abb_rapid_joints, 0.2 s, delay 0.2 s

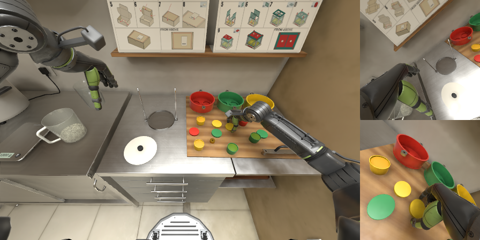R joints 47 50 -49 97 44 -67 37, 560 -278 26, 0 1 -100, 100 4 0, 37, tips 15 11 124, 15 82 125, 6 44 72, -10 40 65, -21 39 58. L joints 96 56 -57 120 78 -103 57, 433 229 316, 0 0 -100, -100 0 0, 96, tips 15 12 123, 21 -106 124, 4 -106 125, -13 -107 122, -28 -104 102. Torso joints 440. Base. Head 0 46. Camera 104 0 540, 70 0 -72, 0 -100 0
T_ROB_R: MoveAbsJ [47.1,50.0,-49.3,97.0,43.8,-67.0,36.6], vmax, fine, tool0;
T_ROB_R: g_MoveTo 37.2;
T_ROB_R: Set_thumb [14.9,10.6,124.4];
T_ROB_R: Set_index [15.0,81.9,125.3];
T_ROB_R: Set_middle [6.3,43.9,72.5];
T_ROB_R: Set_ring [-9.8,40.3,65.0];
T_ROB_R: Set_little [-21.1,39.5,58.3];
T_ROB_L: MoveAbsJ [96.1,56.5,-57.4,120.0,78.3,-103.2,57.4], vmax, fine, tool0;
T_ROB_L: g_MoveTo 96.0;
T_ROB_L: Set_thumb [15.0,12.0,123.1];
T_ROB_L: Set_index [21.1,-105.6,124.2];
T_ROB_L: Set_middle [4.0,-106.2,125.3];
T_ROB_L: Set_ring [-12.5,-106.9,121.5];
T_ROB_L: Set_little [-28.1,-104.4,102.2];
Set_torso [440.0];
Set_base [0.0,0.0,0.0];
Set_head [0.0,45.8];

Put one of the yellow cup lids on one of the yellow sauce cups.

T_ROB_R: MoveAbsJ [46.3,49.7,-49.5,96.2,43.1,-65.7,36.5], vmax, fine, tool0;
T_ROB_R: g_MoveTo 42.3;
T_ROB_R: Set_thumb [14.9,7.4,124.3];
T_ROB_R: Set_index [15.0,85.3,125.2];
T_ROB_R: Set_middle [6.6,43.9,74.2];
T_ROB_R: Set_ring [-9.8,40.4,66.8];
T_ROB_R: Set_little [-20.7,39.5,59.3];
T_ROB_L: MoveAbsJ [96.1,56.4,-57.5,119.8,78.2,-103.2,57.3], vmax, fine, tool0;
